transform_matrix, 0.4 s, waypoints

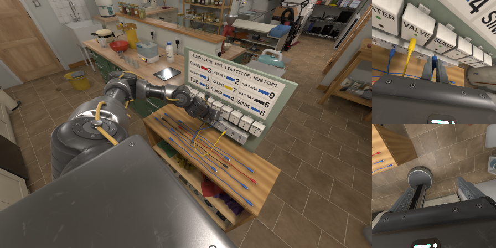R 392 -383 442, 0 0 -100, 0 -100 0, 110. L 603 344 206, 72 -19 -66, 7 -94 34, 11. Base. Head 48 47. Camera 104 59 745, 46 51 -73, 74 -67 0
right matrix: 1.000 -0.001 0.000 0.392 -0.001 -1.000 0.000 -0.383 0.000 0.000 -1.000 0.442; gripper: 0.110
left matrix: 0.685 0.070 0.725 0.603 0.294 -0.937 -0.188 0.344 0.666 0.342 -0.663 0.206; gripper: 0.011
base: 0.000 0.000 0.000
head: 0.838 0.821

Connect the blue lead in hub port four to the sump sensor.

left matrix: 0.699 0.071 0.711 0.613 0.290 -0.938 -0.192 0.345 0.654 0.341 -0.676 0.206; gripper: 0.000
head: 0.835 0.821
